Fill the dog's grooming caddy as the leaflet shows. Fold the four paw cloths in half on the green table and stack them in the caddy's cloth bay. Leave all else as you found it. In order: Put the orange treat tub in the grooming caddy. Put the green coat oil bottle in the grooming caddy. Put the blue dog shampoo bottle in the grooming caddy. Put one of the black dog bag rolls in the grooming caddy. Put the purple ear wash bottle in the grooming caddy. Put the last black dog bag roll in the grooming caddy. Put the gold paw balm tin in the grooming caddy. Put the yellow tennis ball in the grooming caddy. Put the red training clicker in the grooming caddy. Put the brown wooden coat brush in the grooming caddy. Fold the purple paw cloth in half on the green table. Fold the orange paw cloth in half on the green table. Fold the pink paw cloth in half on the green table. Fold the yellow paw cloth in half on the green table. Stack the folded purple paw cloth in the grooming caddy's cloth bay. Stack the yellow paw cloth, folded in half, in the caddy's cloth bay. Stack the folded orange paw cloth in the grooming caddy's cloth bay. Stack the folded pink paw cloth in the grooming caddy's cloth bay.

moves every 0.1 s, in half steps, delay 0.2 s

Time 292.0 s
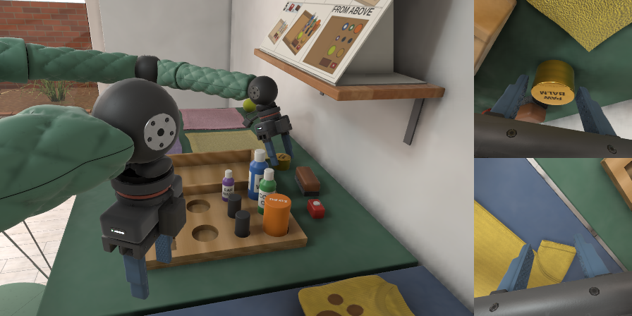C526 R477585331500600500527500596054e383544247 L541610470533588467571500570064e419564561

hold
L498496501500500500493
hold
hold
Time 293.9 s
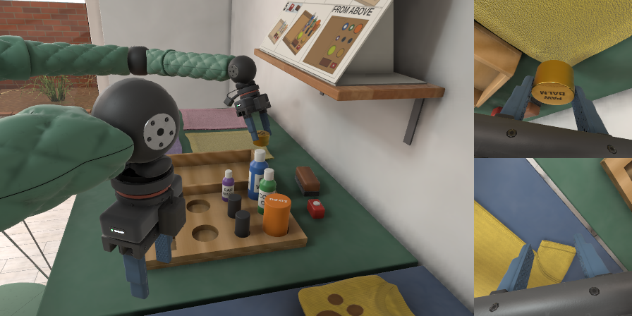C526 R477585331500600500527500596054e383544247 L523597489533588467571500571051e403558583

L423472457498488501500
L432480441500482500500
L443492432500476500500
L449494423500474500500
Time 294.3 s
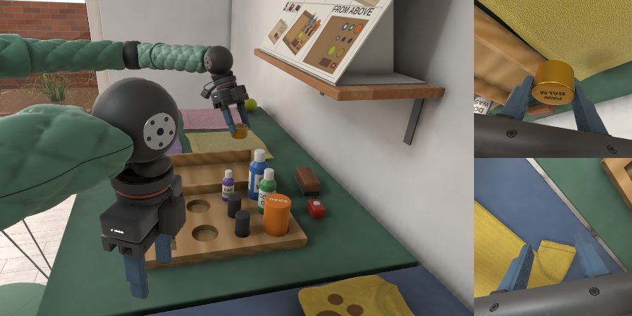C526 R477585331500600500527500596054e383544247 L504590483535588469566500575051e397554589

L452496424500472500500
L454496423500472500500
L452496421500472500500
L455496422500472500500e548496448
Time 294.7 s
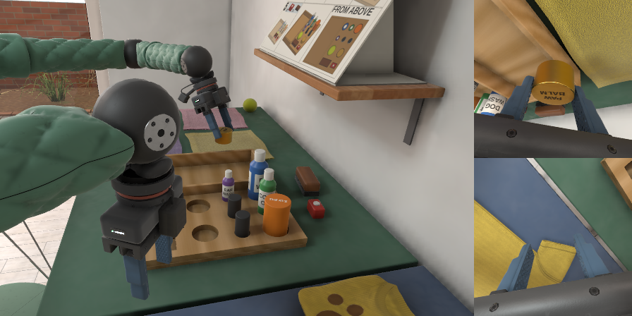C526 R477585331500600500527500596054e383544247 L494590467541588477550500586051e403553584

L458498422500474500500e551492442
L462498418500476500500e553496438
L467498414498478501500e555502430
L479498411500482500500e559500418
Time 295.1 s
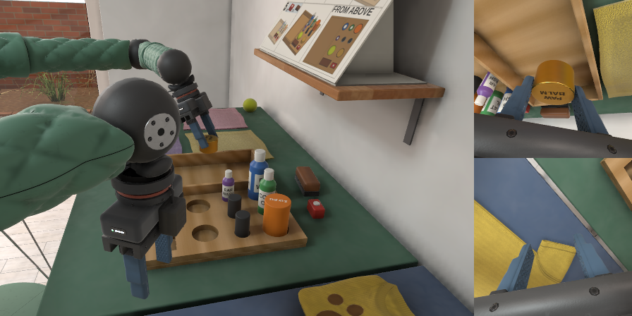C526 R477585331500600500527500596054e383543247 L486590453544588484534500594051e410551576

L488498410499486498500e558502411
L497502412499490498500e554506409
L504496410e549504412
L510498408500498500500e547504409
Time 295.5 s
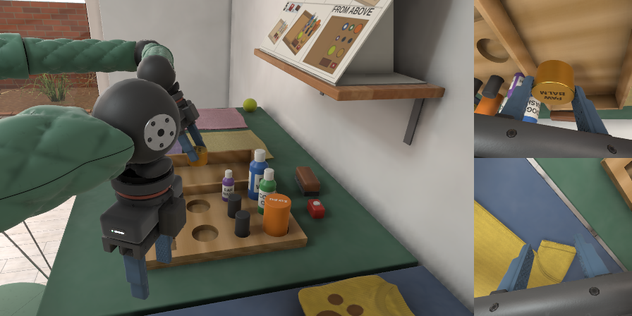C526 R477585331500600500527500596054e383544247 L481591432546588491520500598051e423551556

L515500408e542506409
L517500411e538506410
L519498410e535504407
Re509506504 L519500410e532506404
